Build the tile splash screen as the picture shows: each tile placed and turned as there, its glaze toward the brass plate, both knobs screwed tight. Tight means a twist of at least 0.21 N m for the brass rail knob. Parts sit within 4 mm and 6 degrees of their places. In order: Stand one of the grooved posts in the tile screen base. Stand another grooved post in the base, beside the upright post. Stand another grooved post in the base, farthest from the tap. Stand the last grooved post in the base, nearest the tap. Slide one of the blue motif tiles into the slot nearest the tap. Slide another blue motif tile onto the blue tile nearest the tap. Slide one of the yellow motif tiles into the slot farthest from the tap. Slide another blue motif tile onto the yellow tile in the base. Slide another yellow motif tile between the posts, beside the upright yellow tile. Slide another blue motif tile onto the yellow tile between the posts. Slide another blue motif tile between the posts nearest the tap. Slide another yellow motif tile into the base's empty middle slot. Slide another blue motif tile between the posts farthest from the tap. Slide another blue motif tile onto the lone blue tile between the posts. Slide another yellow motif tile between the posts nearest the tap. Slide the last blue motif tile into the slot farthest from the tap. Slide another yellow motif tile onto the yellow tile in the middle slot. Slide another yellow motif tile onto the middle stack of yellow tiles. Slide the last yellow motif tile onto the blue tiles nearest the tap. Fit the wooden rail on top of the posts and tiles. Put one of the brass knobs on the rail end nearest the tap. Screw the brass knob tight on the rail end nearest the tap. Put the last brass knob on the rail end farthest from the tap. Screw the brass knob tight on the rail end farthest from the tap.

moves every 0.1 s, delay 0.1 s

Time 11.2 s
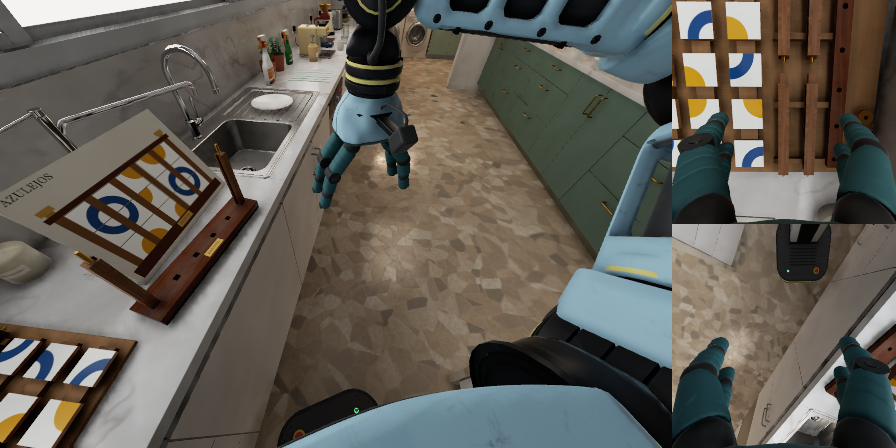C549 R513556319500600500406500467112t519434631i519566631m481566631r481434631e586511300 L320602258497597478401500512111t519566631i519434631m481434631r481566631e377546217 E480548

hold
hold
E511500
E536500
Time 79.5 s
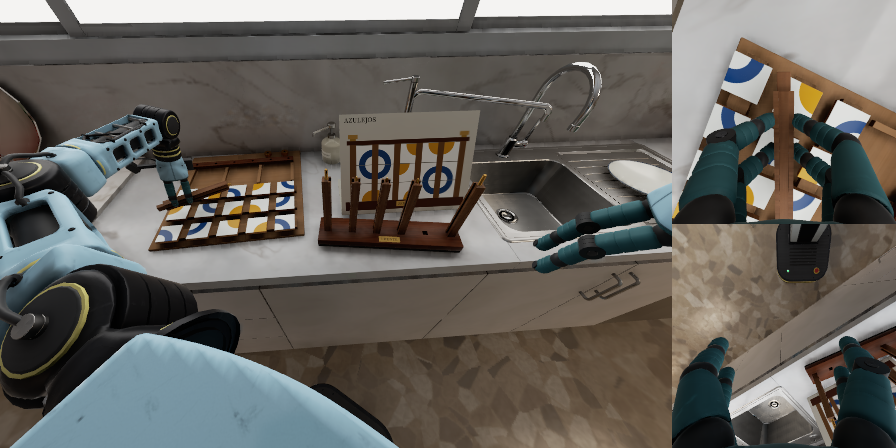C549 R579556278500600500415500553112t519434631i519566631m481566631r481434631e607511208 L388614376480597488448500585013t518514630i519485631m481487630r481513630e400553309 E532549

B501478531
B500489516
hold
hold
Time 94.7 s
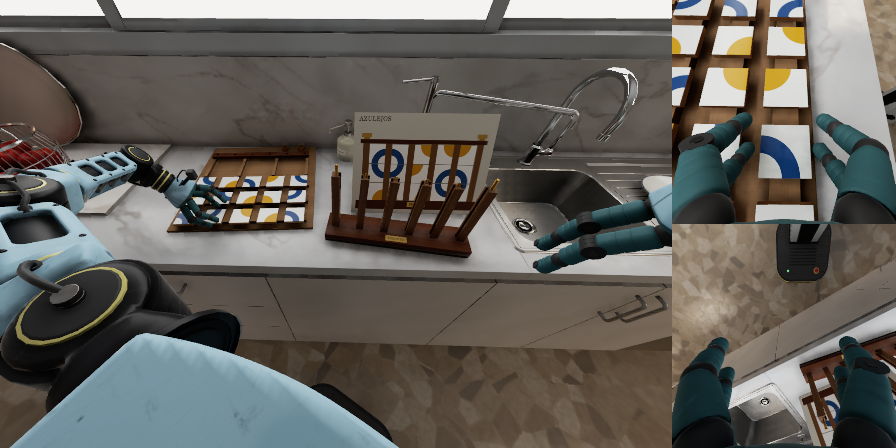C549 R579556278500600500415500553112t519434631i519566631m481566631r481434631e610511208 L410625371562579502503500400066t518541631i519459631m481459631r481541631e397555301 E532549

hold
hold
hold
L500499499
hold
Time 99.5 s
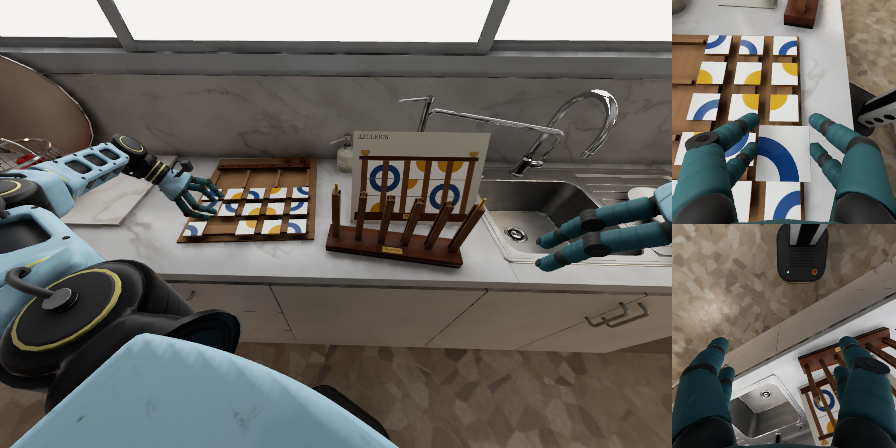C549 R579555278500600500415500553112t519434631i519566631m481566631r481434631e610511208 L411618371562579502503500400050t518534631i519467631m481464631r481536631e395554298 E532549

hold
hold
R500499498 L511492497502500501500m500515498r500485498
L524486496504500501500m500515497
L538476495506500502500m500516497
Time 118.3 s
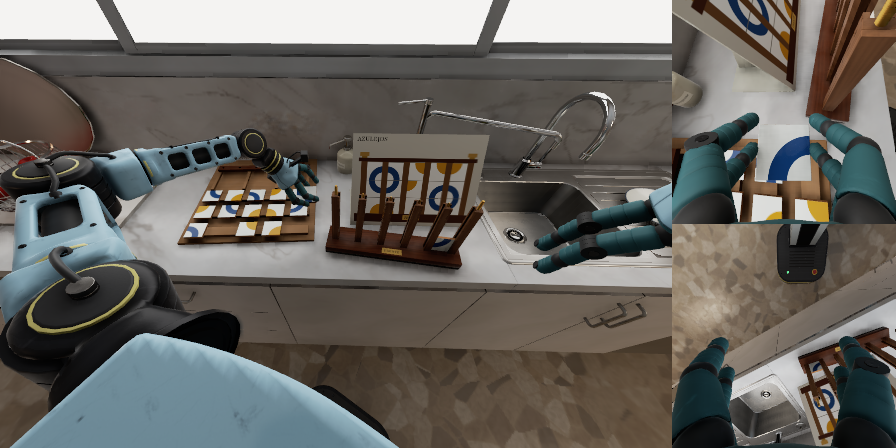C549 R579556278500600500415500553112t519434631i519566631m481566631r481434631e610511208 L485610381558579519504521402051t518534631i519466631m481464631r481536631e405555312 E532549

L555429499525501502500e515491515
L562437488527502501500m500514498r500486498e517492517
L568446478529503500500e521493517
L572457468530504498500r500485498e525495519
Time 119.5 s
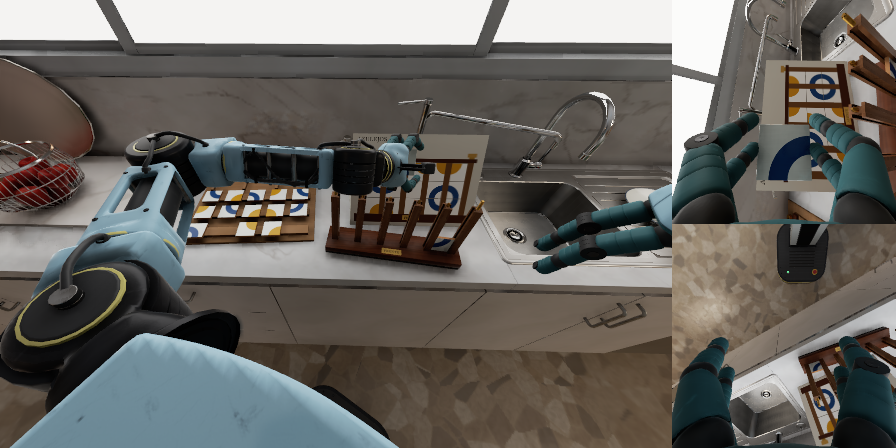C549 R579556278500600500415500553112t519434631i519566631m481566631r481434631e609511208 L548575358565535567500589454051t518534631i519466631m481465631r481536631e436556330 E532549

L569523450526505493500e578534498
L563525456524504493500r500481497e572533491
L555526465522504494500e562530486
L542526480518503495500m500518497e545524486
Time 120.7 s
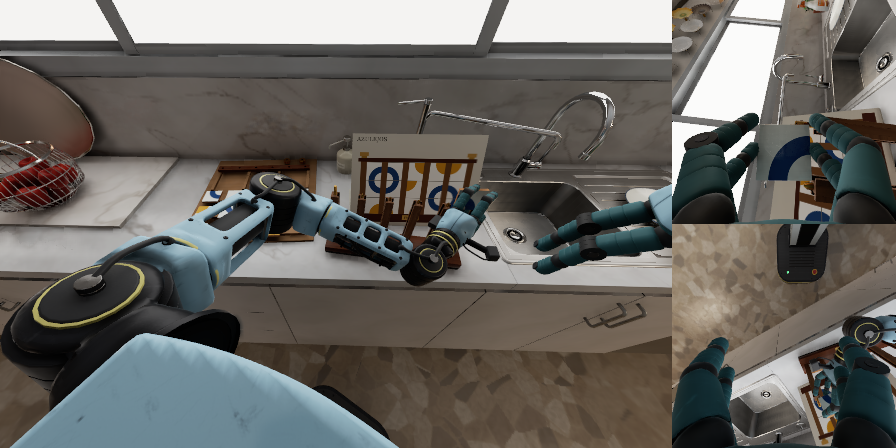C549 R579556278500600500415500553112t519434631i519566631m481566631r481434631e609511208 L583590342573494568511599498051t518534631i519466631m481465631r481536631e472574326 E532549

Lr500477495
L498500500
hold
L497501500m500521495r500476495
L496500500
hold
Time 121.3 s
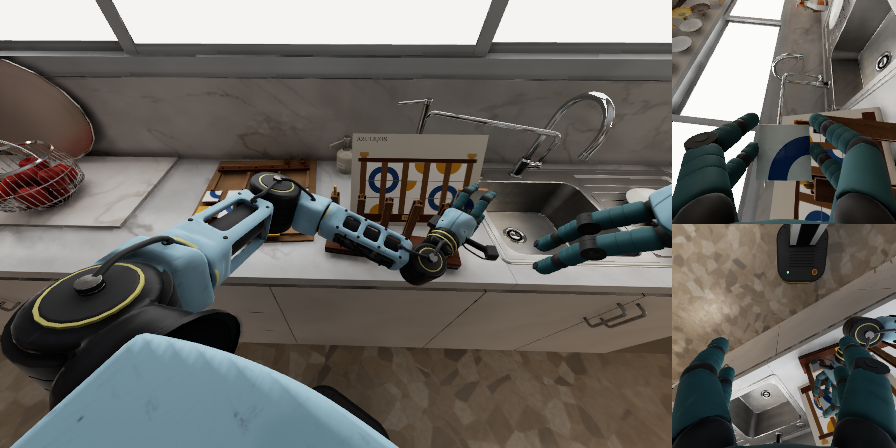C549 R579556278500600500415500553112t519434631i519566631m481566631r481434631e609511208 L583590342573494568510599498051t518534631i519466631m481465631r481535631e472574327 E532549

Lr500475494
Lm500522495
L499500500
Lr500474494
Lm500523495
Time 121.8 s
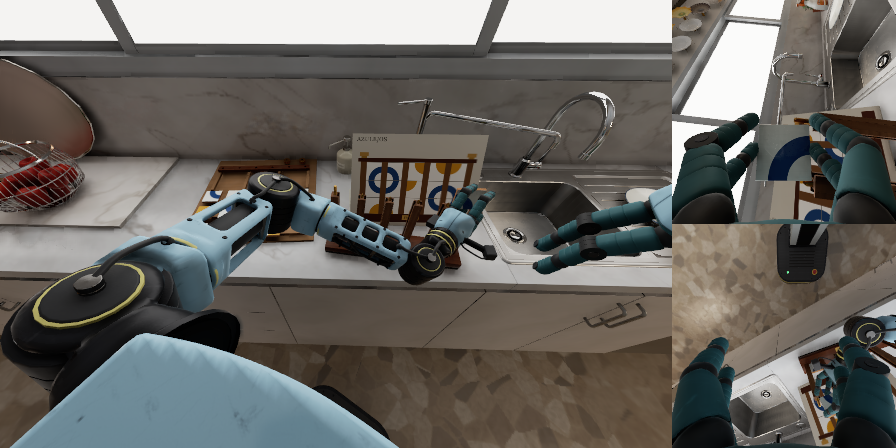C549 R579556278500600500415500553112t519434631i519566631m481566631r481434631e609511208 L582590343573494568510599498051t518534631i519466631m481465631r481535631e471574327 E532549

L499499501
L500498504500499500500
L501498506r500473494
L501499506m500524495
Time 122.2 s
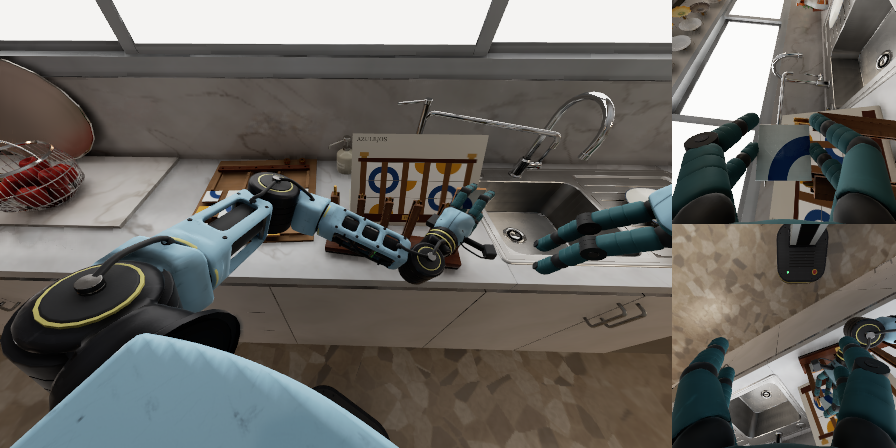C549 R579556278500600500415500553112t519434631i519566631m481566631r481434631e609511208 L583590343573494568510599498051t518534631i519466631m481465631r481535631e472574327 E532549

L500501504
L499502502
L499503500501500500500r500472493
L499504499m500525494
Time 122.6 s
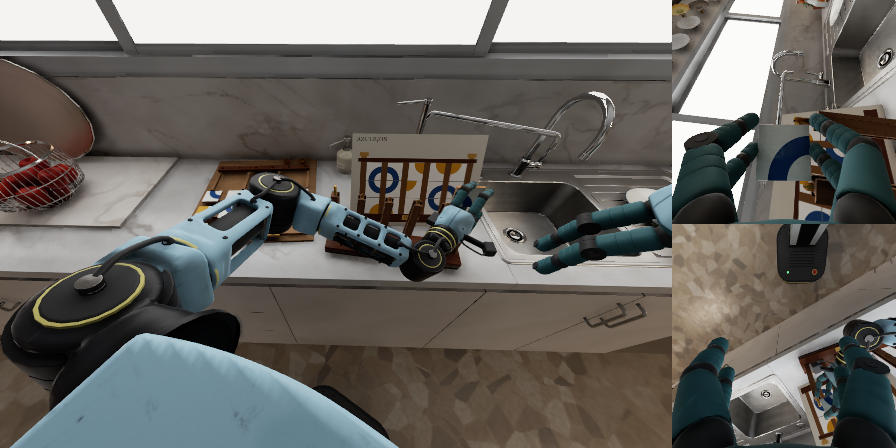C549 R579556278500600500415500553112t519434631i519566631m481566631r481434631e609511208 L583591345572494569510599498051t518534631i519466631m481465631r481535631e472574327 E532549

L498504499
L497505499
L497505500m500526494r500471493
L498506500500500501500e502499500
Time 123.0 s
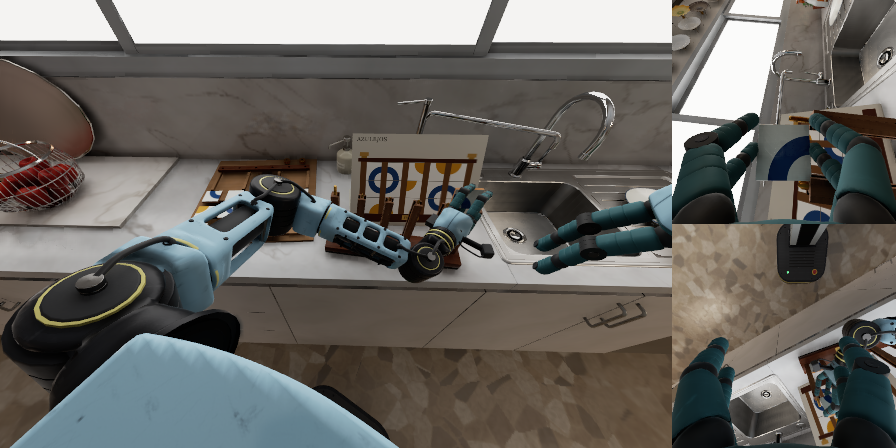C549 R579556278500600500415500553112t519434631i519566631m481566631r481434631e609511208 L583592345572493569510599499051t518534631i519466631m481465631r481535631e472575326 E532549

L499506499500500503500
L500506499501500504500m500527494
L500506499501500505500
L501506499501500505500m500527493r500470492
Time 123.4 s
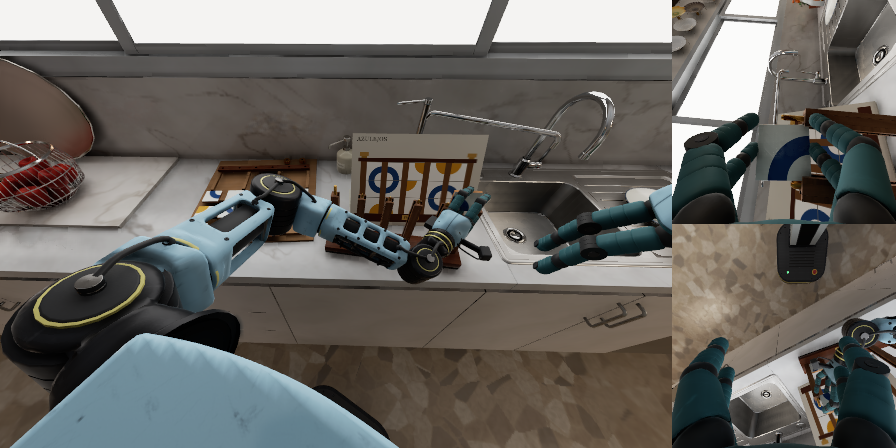C549 R579556278500600500415500553112t519434631i519566631m481566631r481434631e609511208 L583595345573495569507600499051t518534631i519466631m481465631r481535631e472574326 E532549

L501506499501500505500
L500507499500500504500m500528493
L500507499500500503500
L499506499500500503500
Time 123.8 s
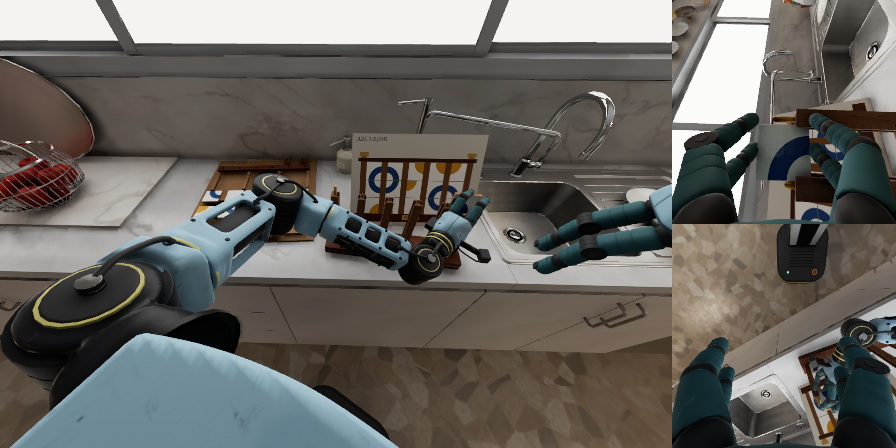C549 R579556278500600500415500553112t519434631i519566631m481566631r481434631e609511208 L583597345573498569502600500051t518534631i519466631m481465631r481535631e473574326 E532549

L499504499m500529493r500469492
hold
hold
Lm500530492
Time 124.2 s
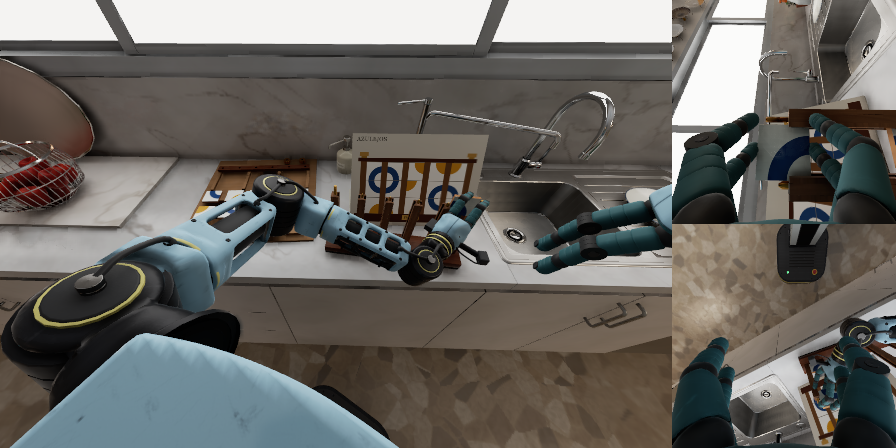C549 R579556278500600500415500553112t519434631i519566631m481566631r481434631e609511208 L584599345573500569500600500051t518534631i519466631m481465631r481535631e473575326 E532549

Lr500469491
hold
Lr500468491
L499499499m500531492
L500498499
hold
Lm500531491
Lm500532491
Lr500467491
hold
Lt500503500i500497500m500530492r500469492
L499502499t500508500i500492500m500525494r500475494
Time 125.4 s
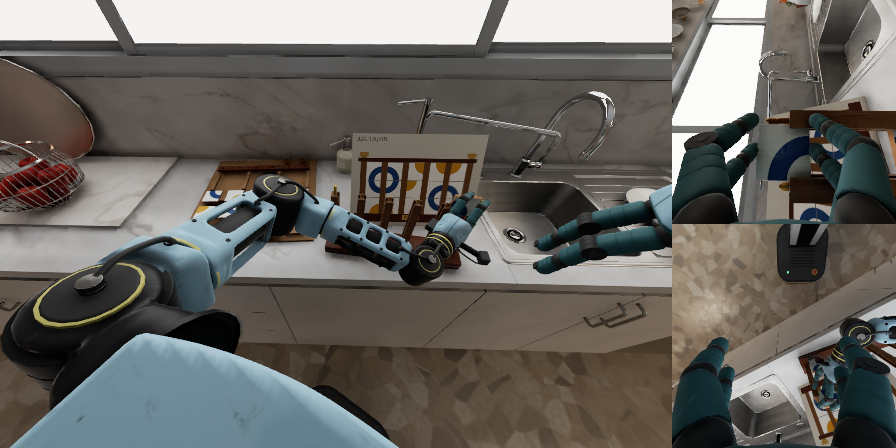C549 R579556278500600500415500553112t519434631i519566631m481566631r481434631e609511208 L584598345573500569500600500051t518534631i519466631m481465631r481535631e473575326 E532549

L499506499m500523495r500476495
L499513499m500522495r500477495
L498520499m500521496r500478496
L498526499m500520496r500480496e505510494
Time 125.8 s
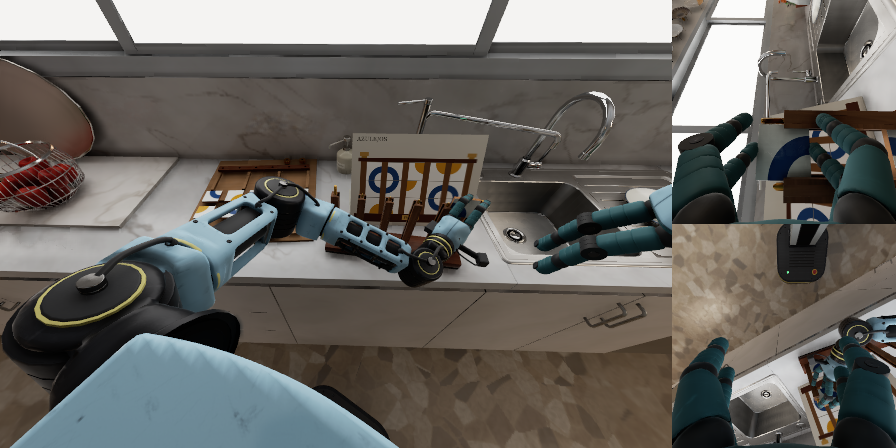C549 R579556278500600500415500553112t519434631i519566631m481566631r481434631e609511208 L584601345573500569500600500066t518541631i519459631m481465631r481535631e474575326 E532549

L499531499m500519496r500481496e506512493
L499532499m500518497r500482496e507512492
L499531499m500517497r500483497
L498526499m500515497r500484497
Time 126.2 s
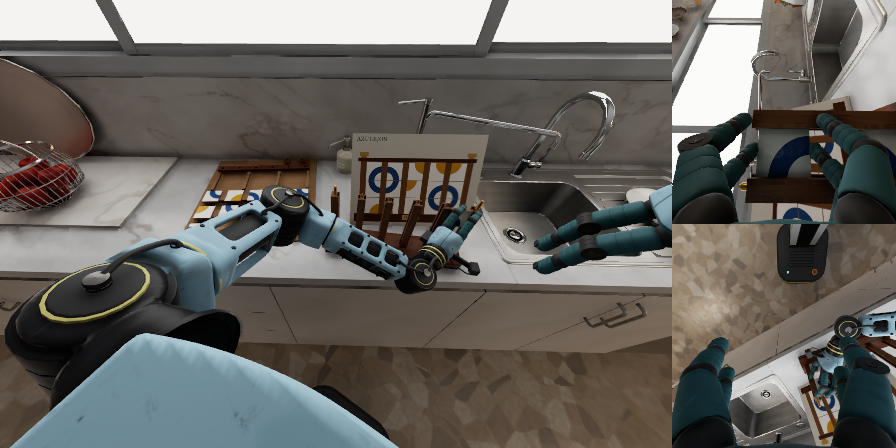C549 R579556278500600500415500553112t519434631i519566631m481566631r481434631e609511208 L584610345573500569500600500066t518542631i519459631m481465631r481535631e475579323 E532549

L499520499m500514497r500485497
L498512497m500513498r500486498
L498507495m500512498r500487498
L497504492m500511499r500488498
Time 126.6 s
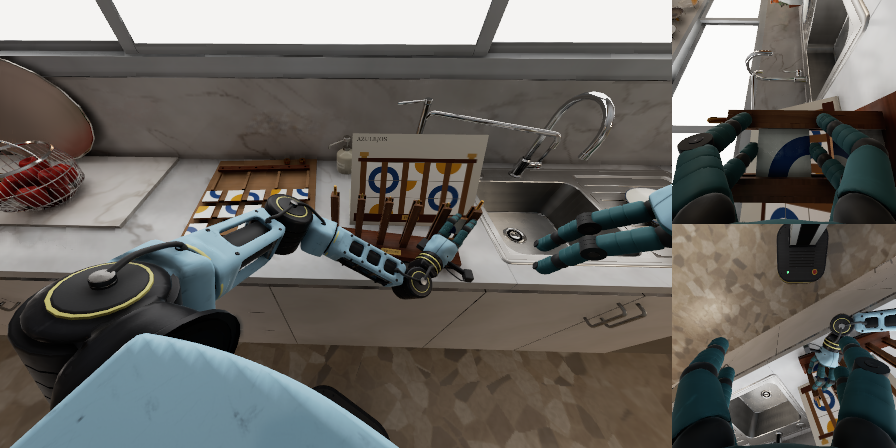C549 R579556278500600500415500553112t519434631i519566631m481566631r481434631e609511208 L584617344573500569500600500066t518542631i519459631m481464631r481536631e476583321 E532549

L497503491m500510499r500490498
L497503488m500509499r500491499
L497503486m500509499r500493499
L496502481r500495499
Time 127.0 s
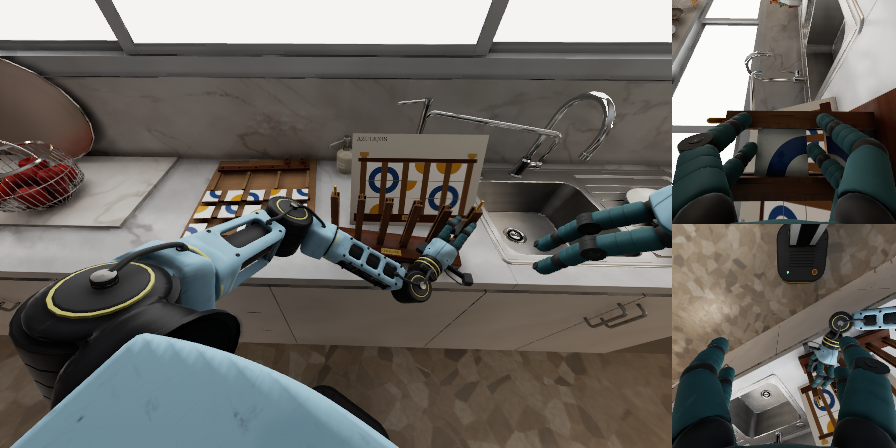C549 R579556277500600500415500553112t519434631i519566631m481566631r481434631e609511208 L583618342573500568500600500067t518542631i519459631m481464631r481533631e476584320 E532549

L496498480m500497500r500504500e502500499
L497497482m500490501r500511501e502500499
Lm500489501r500511501
Lm500492500r500508501
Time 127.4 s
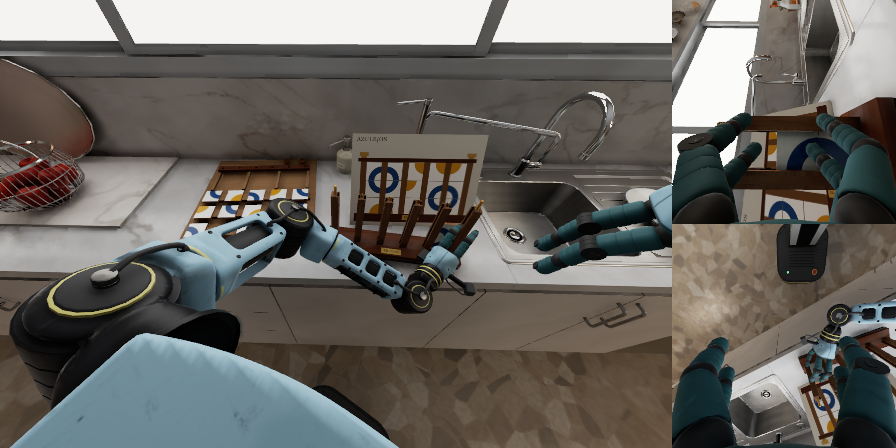C549 R579556278500600500415500553112t519434631i519566631m481566631r481434631e609511208 L582618337573500568500600500067t518542631i519459631m481465631r481535631e477585320 E532549

hold
L498499499
hold
L495500499499500500500
L485501497494500502500
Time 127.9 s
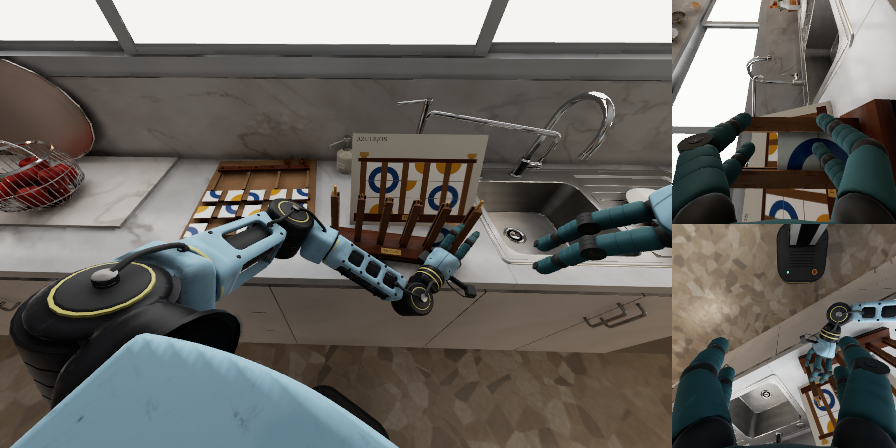C549 R579556278500600500415500553112t519434631i519566631m481566631r481434631e609511208 L582618336573500569500600500067t518542631i519459631m481459631r481541631e477585320 E532549

L472503494487501505500
L458504490479502509500
L447506486473502512500e449481520
L435507483467502515500e438474520
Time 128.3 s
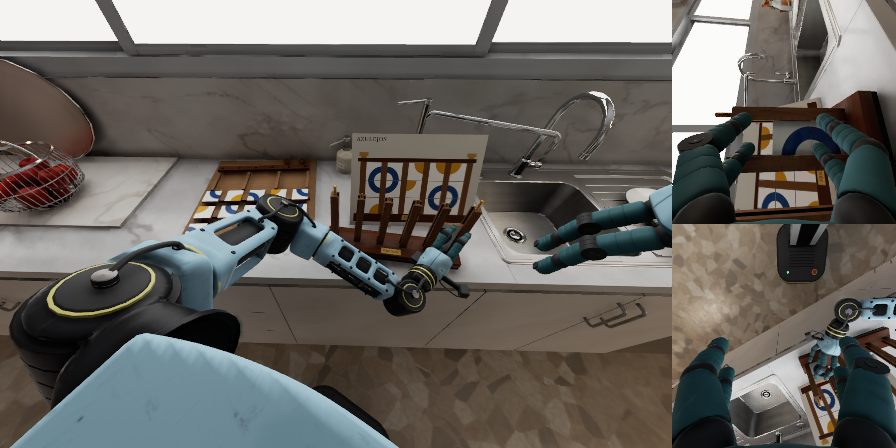C549 R579556278500600500415500553112t519434631i519566631m481566631r481434631e609511208 L576619334573511567495599489067t518542631i519459631m481459631r481541631e469583323 E532549

L425508483463501516500e431468516
L416509487461499517500e423465509
L410509493461497517500e416461500
L407508500462495516500e413460489
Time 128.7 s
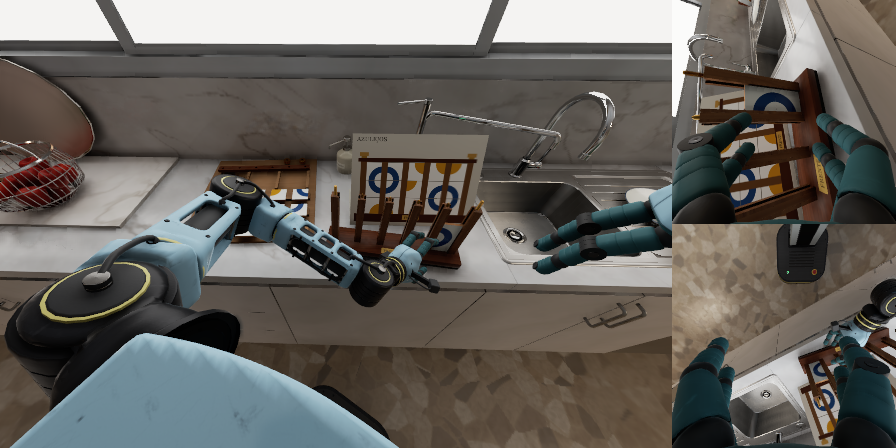C549 R579556278500600500415500553112t519434631i519566631m481566631r481434631e609511208 L554623330569546556479586454067t518542631i519458631m481459631r481541631e449575329 E532549

L406507506464494514500e413460477
L407506512467493511500e417461466
L408505518470491509500e422468456
L410503525473490506500e430475448
